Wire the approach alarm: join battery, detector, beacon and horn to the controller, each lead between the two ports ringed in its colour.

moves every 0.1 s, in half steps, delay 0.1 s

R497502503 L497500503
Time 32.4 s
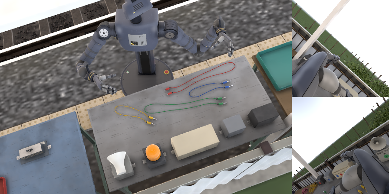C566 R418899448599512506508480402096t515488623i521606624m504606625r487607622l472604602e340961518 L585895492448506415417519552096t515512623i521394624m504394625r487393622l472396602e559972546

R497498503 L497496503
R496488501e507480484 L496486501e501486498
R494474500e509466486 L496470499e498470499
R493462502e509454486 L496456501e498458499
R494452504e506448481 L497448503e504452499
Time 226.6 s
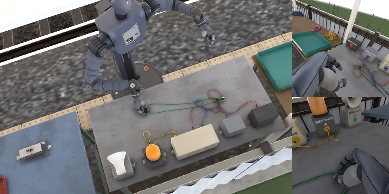C566 R461984429562572468454500411007t516531624i516563626m507544574r490541566l479539560e364950478 L570922523483567427403500523013t515473624i515433625m507456574r490460566l479461560e518934627

Rt499505500i501493500
Ri501493500
Rt499505500i501493500
Rt498506499
R497504501t498506499i500496499
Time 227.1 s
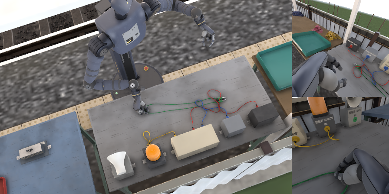C566 R461985429562572468454500411000t517537625i517553626m507544574r490541566l479539560e364950478 L570922523483567427403500522013t515473624i515433625m507456574r490460566l479461560e518934627

R489504501500502500500t498506500
R477504499500504500500t498504499i500496499
R463504496500506500500t499508497i502490497m500500498r500500498l500500498
R451504495499508502500t499513495i503486495m500500497r500500497l501500497
R446502493499510502500m500500497e457472490
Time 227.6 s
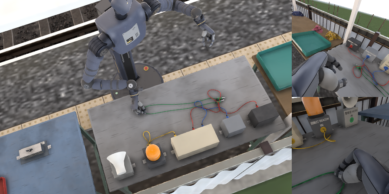C566 R455985428561571466451500413000t518539625i517549625m507544573r490541565l479539559e361948479 L570922523483567427403500523013t515473624i515433625m507456574r490460566l479461560e518934627

R444502492499510502500t499514495i501487495m500500497r500500497l501501497e456470488
R443502494500510500500m500500497r500500497e455470490
R443502494500510500500m500500497l500500498
R445502495499510502500m500500497r500500497l500500498
R445502495499510502500m500500497l500500498
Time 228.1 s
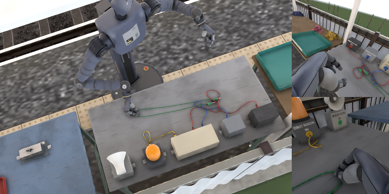C566 R442985425558571461444501417000t518539625i517548625m507544568r490540561l479540555e350942479 L570922523483567428403500523013t515473624i515433625m507456574r490460566l479461560e518934627

R445502495499510502500m500500497r500501497l500501498
R449502494500510500500m500500497l500501498
R459502495500510500500l500501498e478474491
R472502497499510502500m500501498r499501498e487482489
R487502502t499515495l500501499
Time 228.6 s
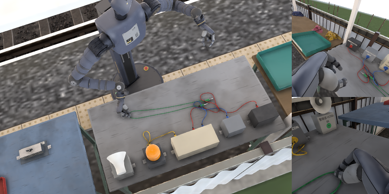C566 R427985423554572456436500423000t517539625i517548625m507544564r490541557l478541552e342936480 L570922523483567427403500523013t515473624i515433625m507456574r490460566l479461560e518934627

R497504503r499501499
Rr500501499
hold
R501504503500500500500
Rr500501500
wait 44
R491504501500502500500
R477502499500504500500
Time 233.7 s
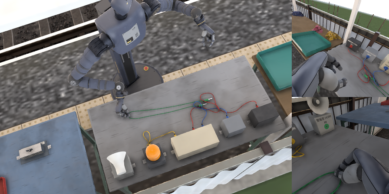C566 R426985422553572454435500424000t517539625i517548625m507545563r490543556l478542551e341935481 L570922523483567427403500522013t515473624i515433625m507456574r490460566l479461560e518934627

R463502496500504500500e476476503
R453502495500504500500e472476516
R447504495499506502500e469476524
R445504495e472478527
R446502493500504500500e474478529
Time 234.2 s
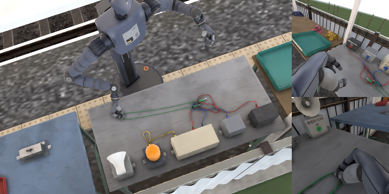C566 R415985420551572452431500427000t517539625i517548625m507545563r490543556l478542551e335931485 L570922523483567427403500523013t515473624i515433625m507456574r490460566l479461560e518934627

R444502492500506500500e476480530
R444502492e479482531
R445504495497504501500e483484532
R445504495498504499500e486484531
R444502492500506500500e489488532
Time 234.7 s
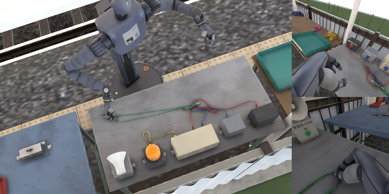C566 R400985417549572450429500430000t517539625i517548625m507545563r490543556l478542551e328926496 L570922523483567427403500523013t515473624i515433625m507456574r490460566l479461560e518934627

R444502492e492492531
R444504492499504502500e494494530
R445504495e496494526
R447502495500502500500e499496523
R457502496500502500500e500498513
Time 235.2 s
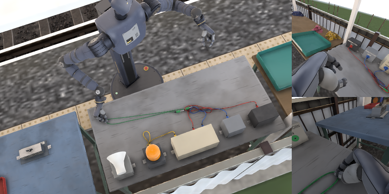C566 R385985414547572449427500432000t517539625i517548625m507545563r490543556l478542551e326923509 L570922523483567427403500522013t515473624i515433625m507456574r490460566l479461560e518934627

R470502496
R485504499
hold
hold
hold
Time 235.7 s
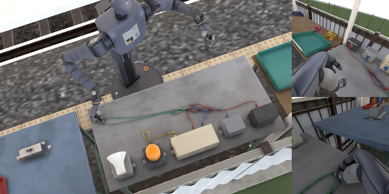C566 R379985413547572449426500433000t517539625i517548625m507545563r490543556l478542551e326921513 L570922523483567427403500523013t515473624i515433625m507456574r490460566l479461560e518934627

hold
hold
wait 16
R499502504e502506486
R493502502e502508492
R485504499e502506494
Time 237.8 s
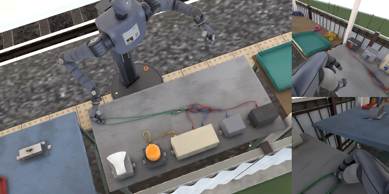C566 R379985413547572449426500433000t517539625i517548625m507545563r490543556l478542551e326922514 L570922523483567427403500523013t515473624i515433625m507456574r490460566l479461560e518934627

R475504498e501502496
R469502498e497498495
R471502499e497498491
R479502501e500502487
R489502503
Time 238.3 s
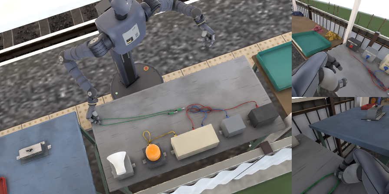C566 R372985412547572449426500433000t517539625i517548625m507545563r490543556l478542551e326922518 L570922523483567427403500522013t515473624i515433625m507456574r490460566l479461560e518934627

L501504504
hold
hold
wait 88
Rt499512496i501491496m500500501r500500501
Rt499502498i500503500m500499505r500498504l501498503
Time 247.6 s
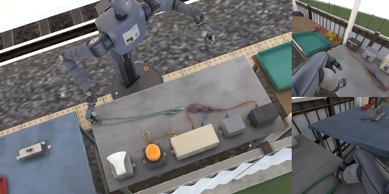C566 R371985412547572449426500433000t517539625i517548625m507545563r490543556l478542551e326922519 L570922523483567427403500522013t515473624i515433625m507456574r490460566l479461560e518934627

R501504504t498492499i498514501m500499506r500498508l501499505
Rt498488499i498517500m500498508r500498508l501498507
Rt498488500m500500507
Rt498490500i499511500r500499503l500498503
Rt498493501i499507501m500500502l500500502
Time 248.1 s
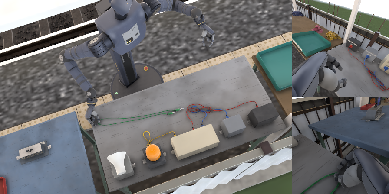C566 R371985412547572448426500433005t516532624i516561625m507543570r490541564l479540557e327922519 L570922523483567427403500522013t515473624i515433625m507456574r490460566l479461560e518934627

Rt498494501l500500501
hold
Rt500508499i501494499r500500499l500500499
R500504506t501519495i502484495m500500497r500500497l500500497
Rt502529491i504475491
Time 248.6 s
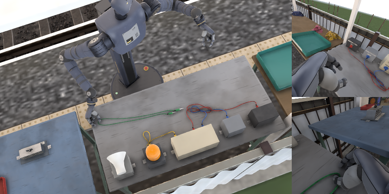C566 R371984412547572448426500433015t516525624i515567625m507543574r490540566l479539559e327922519 L570922523483567427403500522013t515473624i515433625m507456574r490460566l479461560e518934627

R507492504t499495501i499505501m499500501r500500501l500500501
R520472502l500500502
R547458503500492500500
R576458506500482500500e486490441
R596464510500476500500e489494429
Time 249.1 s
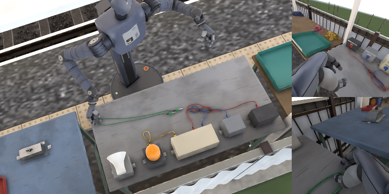C566 R376980412548572450427500431010t515529624i515565625m506543574r490540566l478539559e326920518 L570922523483567428403500523013t515473624i515433625m507456574r490460566l479461560e518934627

R604472511500474500500e496502423
R604478509500472500500e501508418
R606482509498472499500e509512415
R608486512500472500500
R608488510500472500500
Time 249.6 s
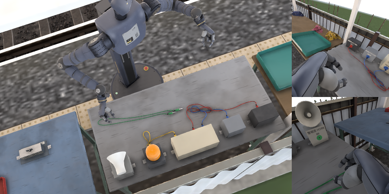C566 R403972414558572462445500416013t515527624i515566625m506543574r490540566l478539559e325922503 L570922523483567428403500522013t515473624i515433625m507456574r490460566l479461560e518934627

R608492510500472500500e529520411
R608494510500472500500e534518410
R606494509500472500500
R606496509500472500500
R608498510501470498500
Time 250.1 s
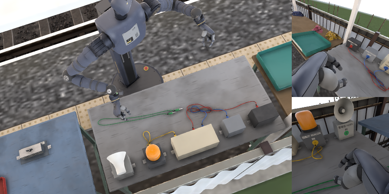C566 R433969416566572477468499405013t515527624i515566625m506543574r490540566l478539559e335930483 L570922523484567428403500522013t515473624i515433625m507456574r490460566l479461560e518934627

R610500511501470498500e559522429
R610502511500472500500e564520433
R610504511500472500500
R610508511500470500500
R610510511502470501500
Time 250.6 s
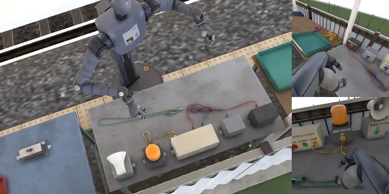C566 R462969419569572495494499400013t515527624i515566625m506543574r490540566l478539559e352938469 L570922523484567428403500522013t515473624i515433625m507456574r490460566l479461560e518934627

R608514510503470499500
R606520511501470498500
R589526510500474500500
R564528510500482500500e547496471
R535522507501492498500e525494483
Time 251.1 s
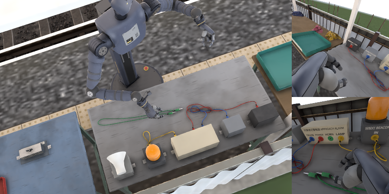C566 R490973421568572514521500402013t515527624i515566625m506543574r490540566l478539559e373943459 L570922523484567428403500522013t515473624i515433625m507456574r490460566l479461560e518934627

R513512506
hold
hold
hold
hold
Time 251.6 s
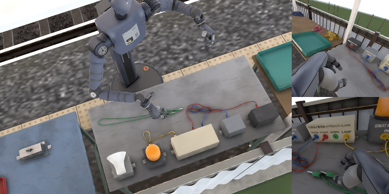C566 R494976422568572517524500403013t515527624i515566625m506543574r490540566l478539559e377943458 L570922523483567427403500522013t515473624i515433625m507456574r490460566l479461560e518934627

hold
R501502504
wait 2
R504502506
R517504512
R530506516499498502500
R535518516
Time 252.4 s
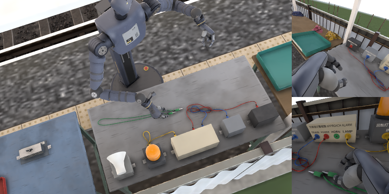C566 R496977423568571517524500403013t515527624i515566625m506543574r490540566l478539559e379944459 L570922523483567427403500522013t515473624i515433625m507456574r490460566l479461560e518934627

R530530512499498502500
R518534510
R508530507
R502526507
R500520506
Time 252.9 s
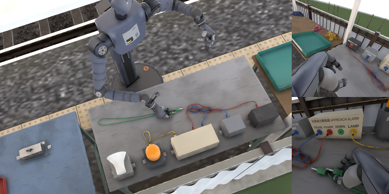C566 R502984425567572518526500403013t515527624i515566625m506543574r490540566l478539559e385947461 L570922523483567427403500522013t515473624i515433625m507456574r490460566l479461560e518934627

hold
R501510504
Rt498500500
hold
Ri499501501
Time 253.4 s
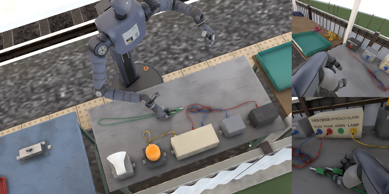C566 R502985425567572518526500403012t516527624i516566625m506543574r490540566l478539559e385948462 L570922523484567427403500523013t515473624i515433625m507456574r490460566l479461560e518934627

Rt497500500
R499508504
R497506503t497501500
hold
R497506503
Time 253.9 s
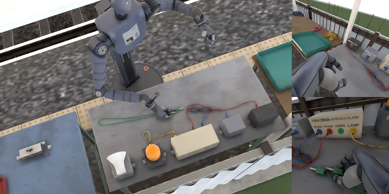C566 R502984425567572518526500403012t516527624i515566626m506543574r490540566l478539559e385948462 L570922523483567427403500522013t515473624i515433625m507456574r490460566l479461560e518934627

Rt497500500
Ri499501500
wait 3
R497504501
R492486499t496500500
R486470498
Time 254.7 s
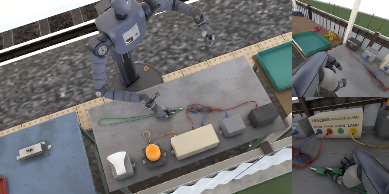C566 R502984425567572518526500403012t515528624i515566626m506543574r490540566l478539559e385948462 L570922523483567427403500522013t515473624i515433625m507456574r490460566l479461560e518934627

R492472499t500499500
Rt502500500
Rt503500500
hold
hold
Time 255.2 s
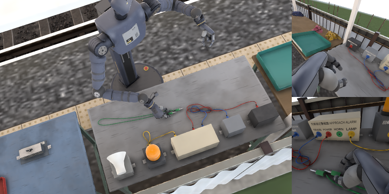C566 R499980424567572518525500403013t513527624i515567626m506543574r490540566l478539559e383946460 L570922523483567427403500523013t515473624i515433625m507456574r490460566l479461560e518934627

hold
hold
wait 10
R506512506e500492487
R512522508
R510526508498498499500
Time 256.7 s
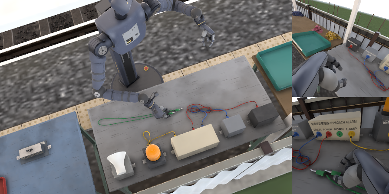C566 R500980424567572518525500403013t515527624i515567626m506543574r490540566l478539559e383946460 L570922523483567427403500522013t515473624i515433625m507456574r490460566l479461560e518934627

R504524508
R500516506500500500500
hold
Ri500499500
hold
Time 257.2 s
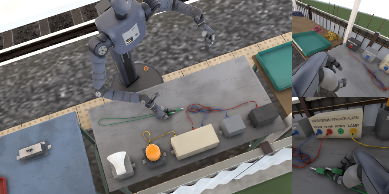C566 R501984425567572518526499403012t516528624i515567626m506543574r490540566l478539559e385947461 L570922523484567427403500523013t515473624i515433625m507456574r490460566l479461560e518934627

Rt499504500i500494500
R501504504t499505500i500494500
Ri500493500
R501504504t500505500i501492500
Rt499505500i501493500
R501504504500500500500t499505500i501492499
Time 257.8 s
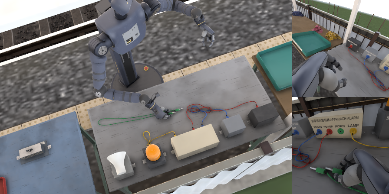C566 R501984424567572518526500403005t516532625i516561626m506543574r490540566l478539559e385947461 L570922523483567427403500522013t515473624i515433625m507456574r490460566l479461560e518934627

Rt500505498i501492497
Rt500511496i502486495m500500497r500500498l501500498
Rt501517494i503482493r500500497
Ri503483493m501500497l501501497
R499500504t501518494i503483493m501500497r500500497
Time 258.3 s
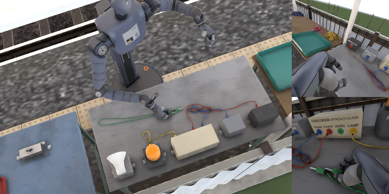C566 R501984424568572518526500403002t516533625i516557626m506543573r490540565l479539558e385947461 L570922523483567427403500522013t515473624i515433625m507456574r490460566l479461560e518934627

R493482502t501517494m500500497r500500497l500500498
R490466499t500515495i502485495m500500497l500500498
R492472499t500510497i501490497m500500497r500500497l500500498
Rt500508498i501491498m500500497l500501498
R501500504i502491497m500500497r500501498l500501498
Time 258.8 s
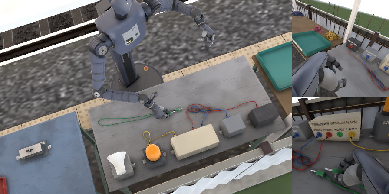C566 R500980424568572518526500403002t515533624i516558626m506543568r490540560l479540554e383946460 L570922523483567427403500523013t515473624i515433625m507456574r490460566l479461560e518934627

Rm500501498
R495498503500502500500
R471480491500512500500i501491497m500501499r499501499
R444460478499524502500e458486495
R430458469499532502500
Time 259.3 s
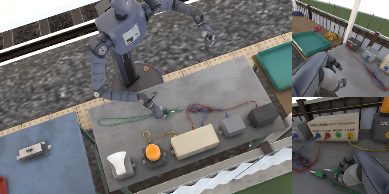C566 R499979423568572517524500403003t515533625i517557626m507544565r490541558l479541553e381946460 L570922523483567427403500522013t515473624i515433625m507456574r490460566l479461560e518934627

R426468468500534500500t502511497i502490497r500501499
R426480468500536500500t502513496i502488496m500500499l500501499
R425486465499536502500t502514495i502486495r500501499
R426488463499536502500t502515495i502485494r500501499e465494510
R426490463498538499500t502516495i502483494m500500499l500500499e470494507
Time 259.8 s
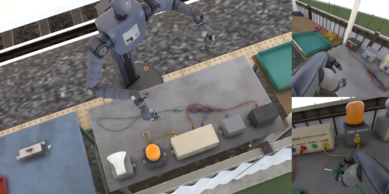C566 R478970412569572494491500400003t516533624i516558626m507545564r490542557l478542552e370946465 L570922523483567427403500523013t515473624i515433625m507456574r490460566l479461560e518934627

R426494463498538499500t502517494i503482493r500501499e476496509
R426498463499538502500e480496508
R428498462499536502500
R428498462499536502500
R428502462502536501500
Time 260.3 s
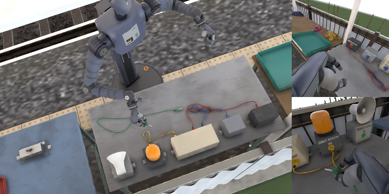C566 R457967400563572470458500409002t516534624i516557626m507545563r490543556l478542551e364946469 L570922523483567427403500523013t515473624i515433625m507456574r490460566l479461560e518934627

R429502460500538500500t502515495i502484494e496496499
R430504458499538502500t502510497i502489496e500496494
R430504456499536502500t501508498i501491497e504498493
R430508456500536500500m500500501r500500501l501500501e509500490
R431508454499538502500e513500487
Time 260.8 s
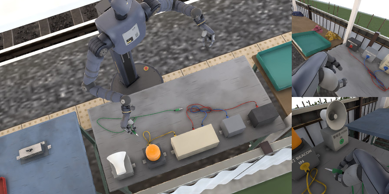C566 R437968387549573452430500429003t516533624i516558626m507545563r490543556l478542551e363946471 L570922523483567427403500523013t515473624i515433625m507456574r490460566l479461560e518934627

R431510452499538502500e521500482
R434512451500536500500e524500478
R439514449500536500500e530498474
R443516448499534502500e536496468
R457516452499524502500t501510497e531494468
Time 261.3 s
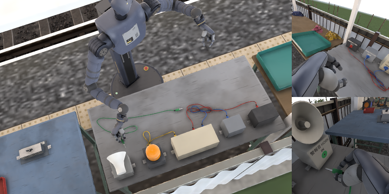C566 R420971374532573439411500454003t516533624i516558626m507545564r490543557l478542552e367947469 L570922523483567427403500522013t515473624i515433625m507456574r490460566l479461560e518934627

R469516458500514500500t501509497e524492470
R485514468t501511497i502490497
R495512477t500509498i501491498
R499506489i501491497
hold
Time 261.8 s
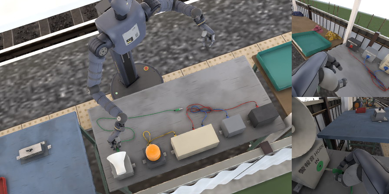C566 R411976361522573435405500468003t516533624i516558626m507545564r490543557l478542552e372946464 L570922523483567427403500522013t515473624i515433625m507456574r490460566l479461560e518934627

R501500504
Rt501509497
hold
R500498500
R500498494498500499500
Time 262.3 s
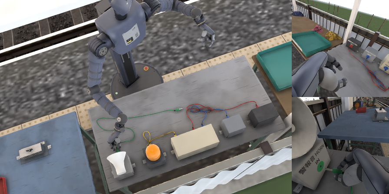C566 R411976360522573435405500468003t516533624i516558626m507545564r490543557l478542552e373946464 L570922523483567427403500522013t515473624i515433625m507456574r490460566l479461560e518934627

R501496490496498499500
R502496488496498499500
R504496489
R503498490497500501500
R504498495
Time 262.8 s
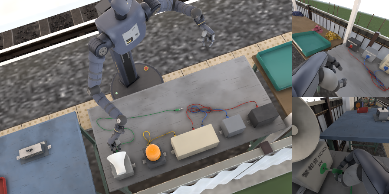C566 R411975357523572434405500467003t516533624i516558626m507545564r490543557l478542552e374945462 L570922523483567427403500522013t515473624i515433625m507456574r490460566l479461560e518934627

R503500497
hold
hold
hold
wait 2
R499496502
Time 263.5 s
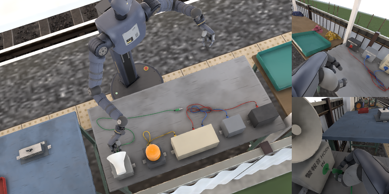C566 R412975355523571434406499467003t516533624i516558626m507545564r490543557l478542552e375945461 L570922523483567427403500522013t515473624i515433625m507456574r490460566l479461560e518934627

hold
hold
hold
R503500503t501510497
R504500501i502490497
R506500496r500500499
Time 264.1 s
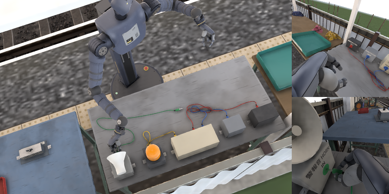C566 R412975355523571434405499467003t516533624i516558626m507545564r490543557l478542552e375945461 L570922523483567427403500522013t515473624i515433625m507456574r490460566l479461560e518934627

R506498489m500500499
R506498487
R506498487t501511497i501489496l500500499
Rt503513496i502487495
Rt503514496i502485495
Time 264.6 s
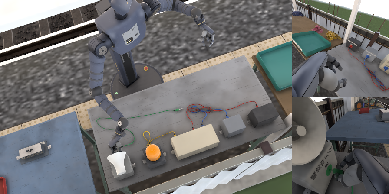C566 R413975352522571434405499468003t515533624i516558626m507545563r490543556l478542551e378944459 L570922523483567427403500523013t515473624i515433625m507456574r490460566l479461560e518934627

Rt503517495i503484494
Rt503518494i503482493
Rt503514496i503486495
R501500503t501505499i501495499
R499500504t500499500i500501500
R498498506t500498500i499502500
R498500508t500497500i499503500
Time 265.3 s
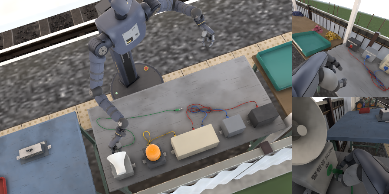C566 R413975352522571434405499467004t515533625i516558626m507545563r490543556l478542551e378944459 L570922523483567427403500522013t515473624i515433625m507456574r490460566l479461560e518934627

R498502512t500496500i499504500
R496502520t500495500i499507499m500498503r500498503l500498504
R496504524t500497500i500505499m500497505r500498506l500499503
R496504526t500500499m500500506r500500505l501498506e492496499
R496504524t500501500m500500504r500500503
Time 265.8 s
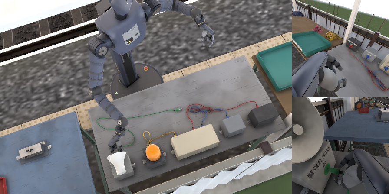C566 R412975355523571433406499467012t515527625i515565625m507543566r490541559l478540553e376945461 L570922523483567427403500522013t515473624i515433625m507456574r490460566l479461560e518934627

R496502518t500501500r500500502l500500503
R498502512m500500502r500500502l500500502
R500500506i500499500m500500502r500500502l500500502
Rr500500502
Rm499500502
Rt500504500i500496500m499501503r500499502
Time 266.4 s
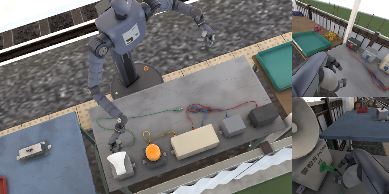C566 R411976358523571434405499467011t515528624i515565625m507543571r490541564l478539559e373946463 L570922523483567427403500522013t515473624i515433625m507456574r490460566l479461560e518934627

R499498502t500505500i500495500
R500498500t500505500i500495500
Rt500505500i500495500m500500501
R502498501t500504500i500495500
Rt500504500i501495500
